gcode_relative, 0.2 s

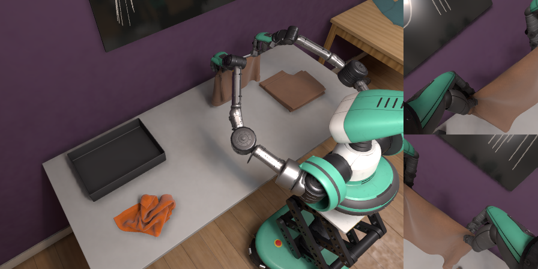R 734 -107 323, 25 12 -96, 96 10 26, 4, tips 16 31 124, 22 50 126, 5 51 127, -13 47 122, -27 88 110. L 739 100 318, 24 -10 -97, -96 12 -25, 0, tips 16 -35 124, 22 -51 126, 2 -49 126, -13 -48 122, -28 -49 109. Base. Camera -107 822 1279, 49 -35 -80, -58 -81 0

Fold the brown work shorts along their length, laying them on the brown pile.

T1 G91 G1 X0.0 Y0.0 Z0.0 A0.0 B0.0 C0.0 S0.0
